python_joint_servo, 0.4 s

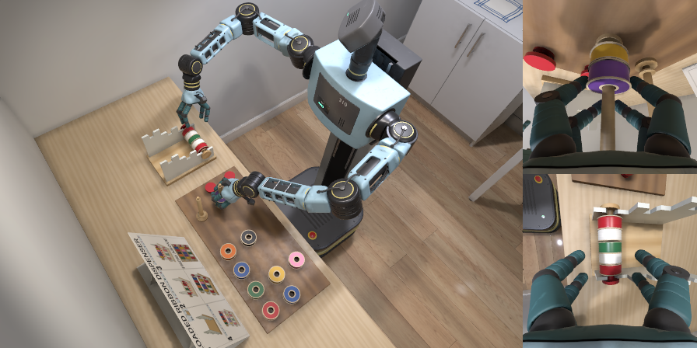R joints 67 86 -74 102 103 -65 9, 470 -377 152, 24 33 -91, 97 0 26, 66, tips 19 -41 131, 19 41 131, -19 41 131, -19 -42 131. L joints 88 17 -112 81 -98 28 103, 560 -72 90, 33 -54 -77, 85 53 0, 50, tips 19 32 131, 19 -34 131, -19 -11 126, -19 11 127. Torso joints 694. Base. Camera 860 524 1333, -33 -40 -86, -81 59 4
right.servo_j([1.172, 1.496, -1.297, 1.785, 1.795, -1.127, 0.164])
right.gripper.move(0.066)
right.move_thumb(0.019, -0.041, 0.131)
right.move_index(0.019, 0.041, 0.131)
right.move_middle(-0.019, 0.041, 0.131)
right.move_ring(-0.019, -0.042, 0.131)
left.servo_j([1.528, 0.291, -1.958, 1.419, -1.707, 0.489, 1.802])
left.gripper.move(0.050)
left.move_thumb(0.019, 0.032, 0.131)
left.move_index(0.019, -0.034, 0.131)
left.move_middle(-0.019, -0.011, 0.126)
left.move_ring(-0.019, 0.011, 0.127)
torso.move(0.694)
base.move(0.000, 0.000, 0.000)

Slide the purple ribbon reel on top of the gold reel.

right.gripper.move(0.067)
right.move_middle(-0.019, 0.042, 0.131)
left.servo_j([1.525, 0.289, -1.960, 1.417, -1.714, 0.486, 1.808])
left.gripper.move(0.035)
left.move_thumb(0.019, 0.023, 0.129)
left.move_index(0.019, -0.018, 0.128)
left.move_middle(-0.019, -0.019, 0.129)
left.move_ring(-0.019, 0.019, 0.129)
